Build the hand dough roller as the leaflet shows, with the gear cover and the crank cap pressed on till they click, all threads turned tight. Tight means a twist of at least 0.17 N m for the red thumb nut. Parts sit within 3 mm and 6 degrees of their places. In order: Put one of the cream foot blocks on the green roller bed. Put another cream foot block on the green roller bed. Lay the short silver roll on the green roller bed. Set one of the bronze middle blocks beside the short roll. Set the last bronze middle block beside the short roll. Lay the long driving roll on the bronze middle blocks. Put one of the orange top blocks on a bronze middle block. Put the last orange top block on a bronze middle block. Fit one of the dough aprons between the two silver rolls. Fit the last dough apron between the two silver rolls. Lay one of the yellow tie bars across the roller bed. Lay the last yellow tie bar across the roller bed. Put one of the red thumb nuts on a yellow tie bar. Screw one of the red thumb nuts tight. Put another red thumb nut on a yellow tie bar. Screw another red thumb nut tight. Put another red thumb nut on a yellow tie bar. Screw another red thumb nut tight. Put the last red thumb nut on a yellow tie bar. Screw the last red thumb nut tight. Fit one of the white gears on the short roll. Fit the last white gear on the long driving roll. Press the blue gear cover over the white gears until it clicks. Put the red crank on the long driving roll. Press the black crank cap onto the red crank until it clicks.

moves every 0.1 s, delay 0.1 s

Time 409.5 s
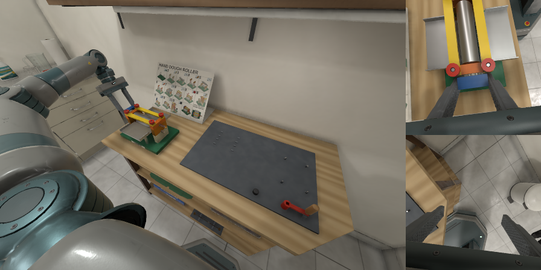C544 R633596250500600500529500404128e651558172 L397610401533593482452500413058e362555329 E529544

R531510465494524489460 L499487499
R538512458492533485460 L497483501
R532509464493529486464 L496484502
R520506477495519490500 L497489501
R510502488498510493500 L498493501
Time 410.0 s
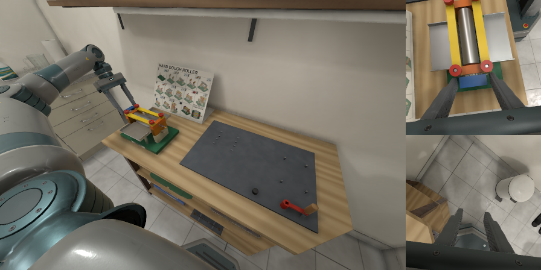C544 R645600237514598489493489401047e648556164 L396605402533592481452500413070e362555331 E529544

R507501493499506495500 L499494500
R506501493499505496500 L499494500
R506501493499506497500 L499494499
R506502493499506496500 L498494499
R506502493499506496500 L498495500
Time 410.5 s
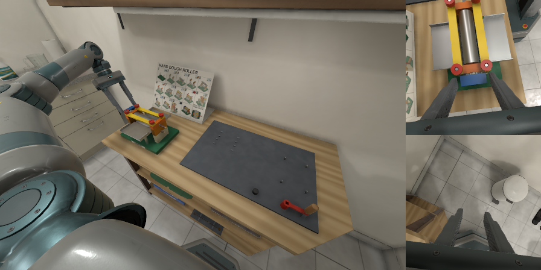C544 R649601234519597485482488402047e647556162 L395603403534592481452499412070e363554332 E529544

R505501492499506496500 L499495500
R505501492500506497500 L499495500
R506501492500506497500 L499494499
R506501493500506496500 L498494499
R506501493499506496500 L499494499
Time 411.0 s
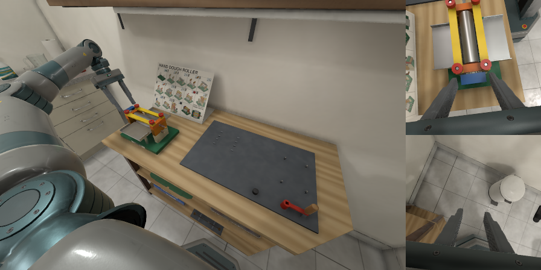C544 R651601231523596482472489405047e647555161 L395601403533592481452499413070e363554332 E529544

R506501493499506496500e500497499 L499494500
R506501493499506496500 L499494500
R506501492499505496500 L499494500
R505502492499505496500 L499495499
R505502492500505497500 L499495499
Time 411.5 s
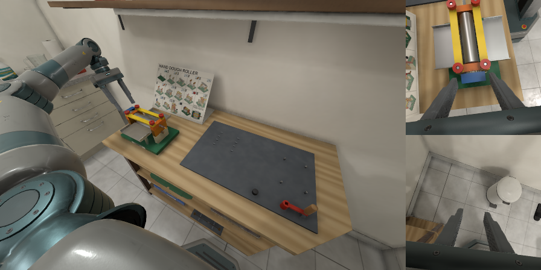C544 R654603228527594478463489408047e646555160 L394600403533592481452499412070e364554333 E529544

R506501493500506496500 L500495499
R507501492500506496500 L501495499
R506502493500505496500 L501495499
R505502494 L501495499
R503501496500502498500 L501495498
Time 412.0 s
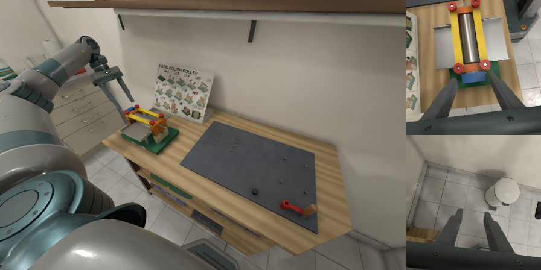C544 R656604226530592476455491411047e646555159 L394598403533592481452499413070e364553333 E529544

R502500497500502499500 L501495498
L501496498
L500496498
R500499498 L501496498
L501495498
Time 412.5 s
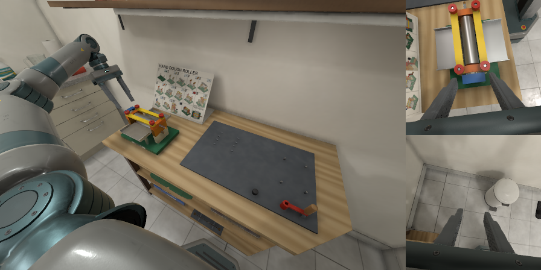C544 R657604225531592475453491412047e645555158 L394596403533592481452499413070e364553333 E529544

L501495499
L501495499
L501496499
L500496498
L500497498
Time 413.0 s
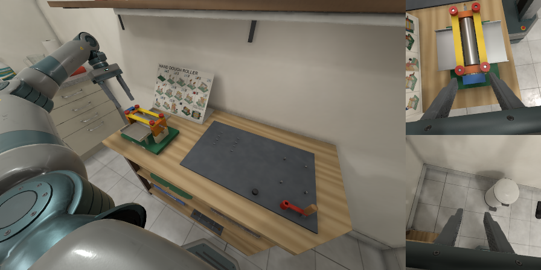C544 R657604225531592475454491412047e645555158 L395595403533592481452499412070e364553333 E529544

hold
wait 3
R501500499
R501501498
hold
R501500498
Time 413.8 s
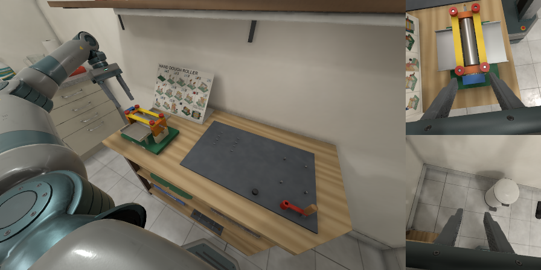C544 R657604225531592475454491412047e645555158 L395595403533592481452499413070e364553333 E529544

hold
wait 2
B500502500
B500508502
B500517504
B501528507
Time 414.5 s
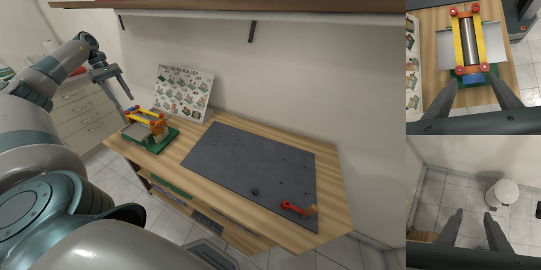C544 R657605225531592475454492412047e644555158 L395594403533592481452499413070e363553334 E529544

B501537509
B501546511
B500553513
B500560515
B501565516
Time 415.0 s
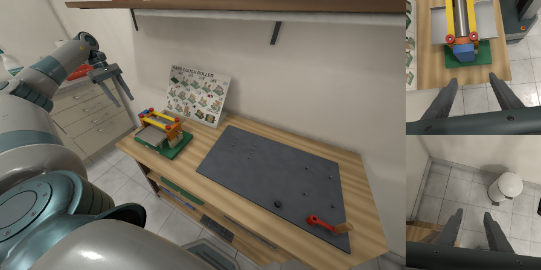C544 R657605225531592475454491412047e645555158 L395594403533592481452499413070e363553333 E529544

B501569517
B501571517
B500571518
B500570518
B500568517
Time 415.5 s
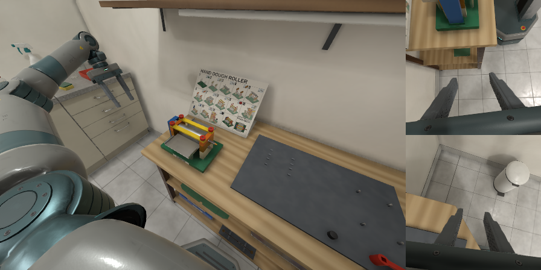C544 R657604224531592475454491412047e645554157 L395595403533592481452499413070e364553333 E529544

B501565516
B501561515
B501554513
B501546511
L502497498 B500538510
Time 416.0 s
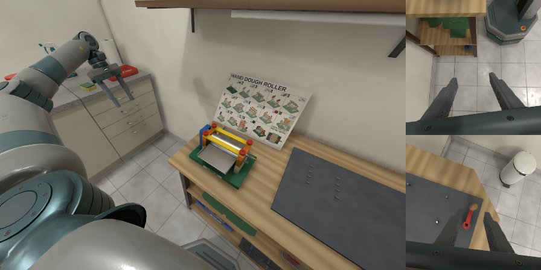C544 R658604224531592475454491412047e646555157 L395595402534592481452499412070e365553333 E529544

B500529508
B500519505
B501509502
hold
hold
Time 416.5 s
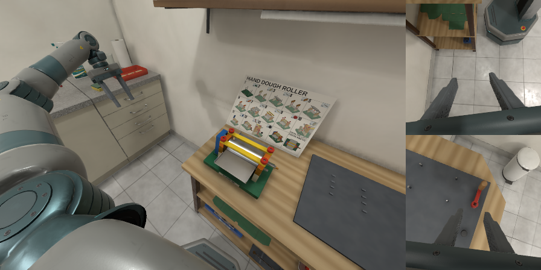C544 R658604224531592475453491412047e646554157 L395595403534592481452499413070e365553333 E529544

hold
hold
hold
hold
hold
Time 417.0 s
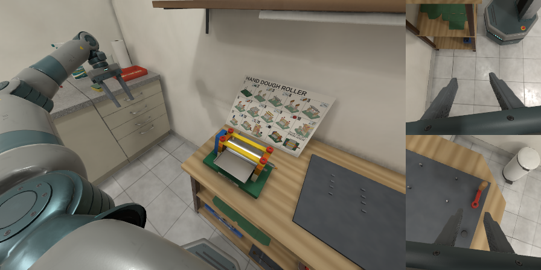C544 R657604224531592475454492412047e645555157 L395595403533592481452499413070e364553333 E529544

hold
E495500
E476500
E445500
E410500
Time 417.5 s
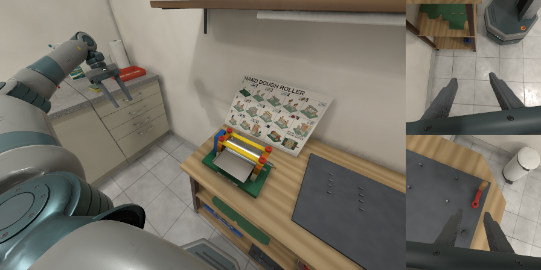C544 R658604228531592476456492411047e647555161 L391595400534592482454499411070e362553330 E528544

E380500
E362500
E359500
E370500
E395500
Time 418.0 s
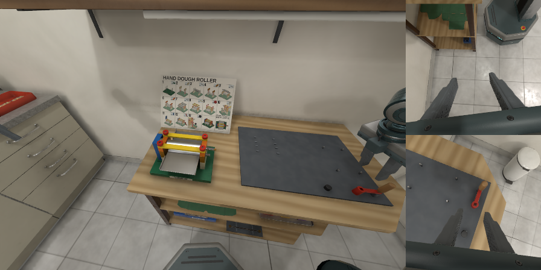C544 R630604319540592497513491401047e658555257 L312595315538592503511499401070e327553240 E494544

E430500
hold
hold
hold
hold
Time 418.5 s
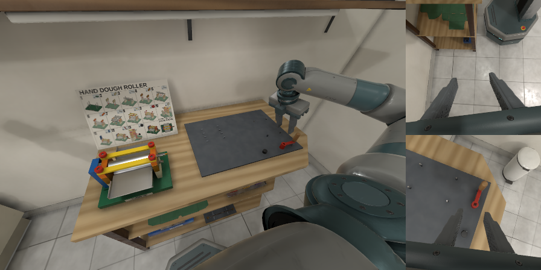C544 R586604364538592512548491413047e635555317 L293595241534592517547499412070e334553178 E472544

hold
hold
R507509500502503499500
R514520501504506498500
R525534503507511495500
R531542504509515494500
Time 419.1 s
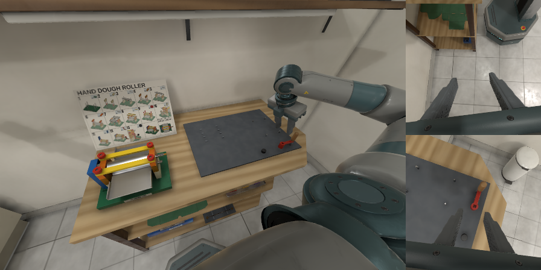C544 R588609364540591513545493411047e636554316 L293595240534592518547499412070e335553177 E472544

R529538503509514495500
R521528502507509497500
R511514501
R505506500
hold
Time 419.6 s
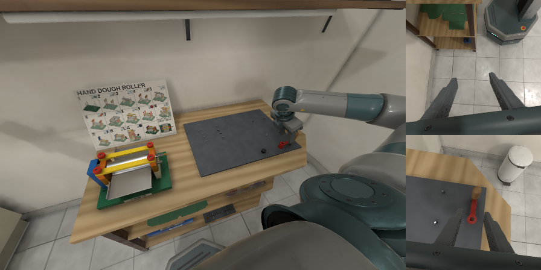C544 R597622366547587515531500405047e638553312 L293595240534592518547499412070e334553177 E472544

R501500499500500500500
hold
R500501499
R500510499
R500520499
R501528499
R501529500
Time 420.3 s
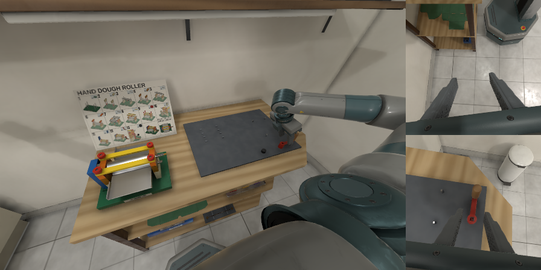C544 R597625366547587515531500405047e638553313 L293595240534592518547499412070e334553177 E472544

R501526500
R501521500
R501513499
hold
R500501499
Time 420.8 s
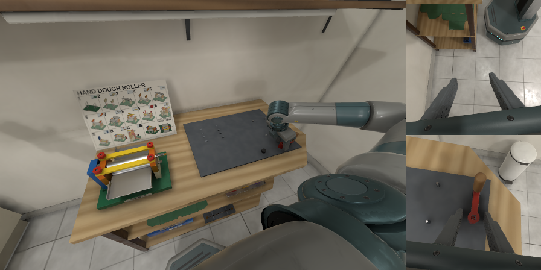C544 R598635366548587515530500405047e637556314 L293595240534592518547499412070e334553177 E472544

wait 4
R500500500
hold
hold
R500499499500500500460
R500499499500500500460
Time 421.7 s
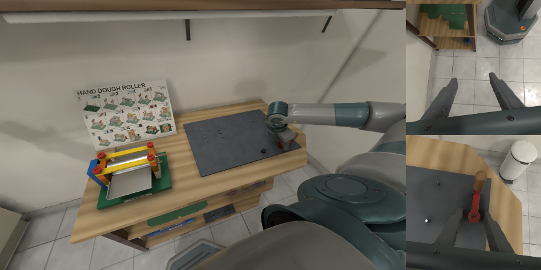C544 R597636366547587515531500405047e637556314 L293595240534592518547499412070e334553177 E472544

R500499499500500500460
R501500500500500500490
R501494500500500500490
R501484499500500500490
R496473498500500501500
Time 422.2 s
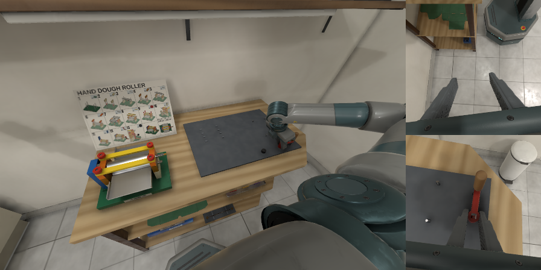C544 R597636366548587515531500405023e637556315 L293595240534592518547499412070e334553177 E472544

R489467496500500503500
R473470493498500507500
R453481489496500511500
R435491485494500517500
R423496483493500521500
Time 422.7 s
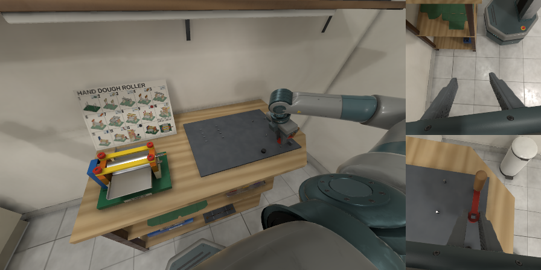C544 R589624364541590514531500405023e636555315 L293595240534592518547499412070e334553177 E472544

R418496481492500525500
R415496479491500528500
R416495479490500530500e487507517
R417495480489500531500
R419494481490501532500
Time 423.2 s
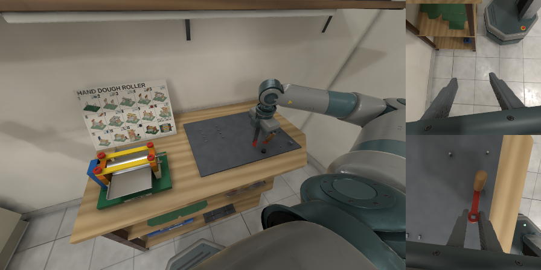C544 R554622356507600502531500405023e629562325 L293595240534592518547499412070e335553177 E472544

R419493481490501532500
R420492481490501532500
R420491481490500532500
R420490481490500532500
R418490481490500531500
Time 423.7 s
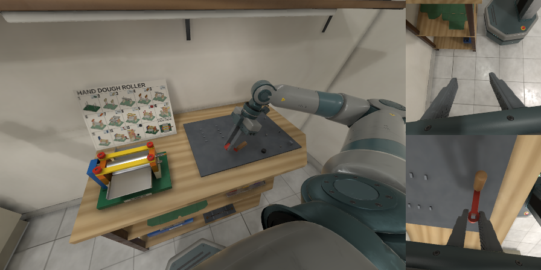C544 R519619348462592488530500405023e625566330 L293594240534592518547499412070e335553177 E472544

R417489481490501530500
R416488481491501529500e471533520
R419488482492501526500
R423489483494501523500
R435491485495501518500
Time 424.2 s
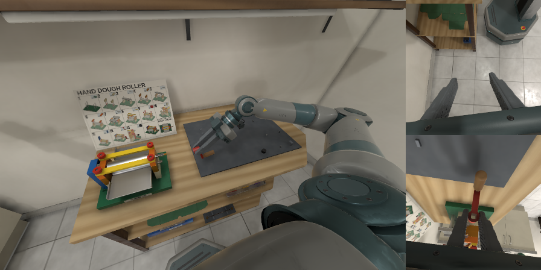C544 R483615340428565476531499405023e614578338 L293595240534592518547499412070e335553177 E472544

R452494489497501513500
R472496493498500507500
R488498497
R497499499
R500499500500501501500
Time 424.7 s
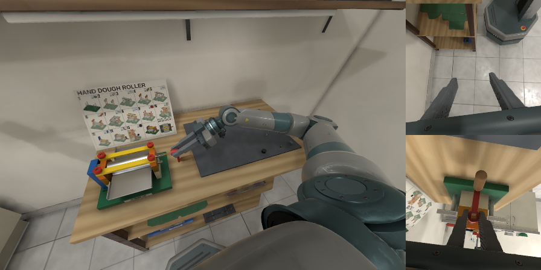C544 R463613335418551473531500405023e602589344 L293595240534592518547499412070e335553177 E472544

hold
hold
hold
R498499498505500501500
R495499497510500502500
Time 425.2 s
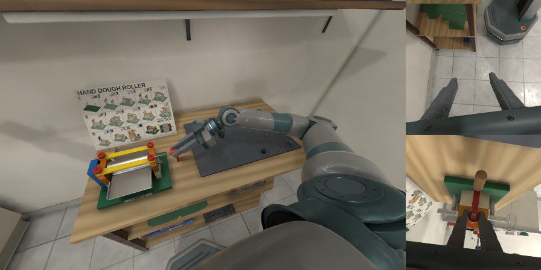C544 R463612335417550474530500405023e602590344 L293595240534592518547499412070e335553177 E472544

R492499496511500503500
R491499496509500502500
R490499496
R490498495502500501500
R490499495
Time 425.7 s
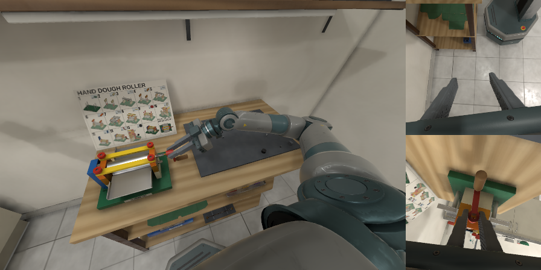C544 R458612334416551480530513405023e600591345 L293595240534592518547499412070e335553177 E472544

R491499496
R494499497
hold
hold
hold
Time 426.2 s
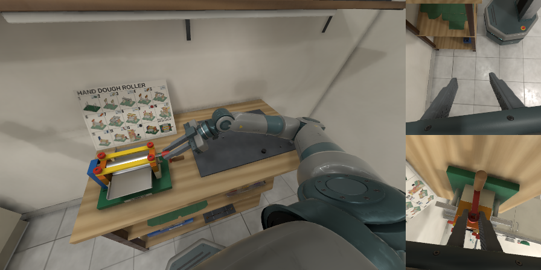C544 R455612333416550480530513405023e596593346 L293595240534592518547499412070e335553177 E472544

hold
hold
hold
R502500500
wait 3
R498499499e496497504
R495499498e492499505
R493499497
R492499497
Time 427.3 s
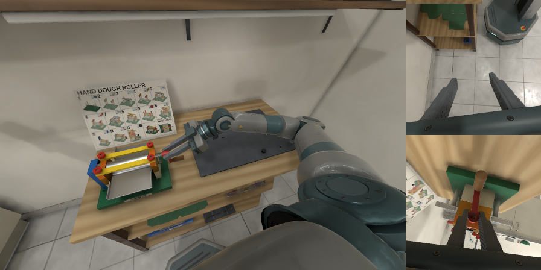C544 R454612333416550480530513405023e595592347 L293595240534592518547499412070e335553177 E472544

R492499497
R492499497
R492499497
R493499497
hold
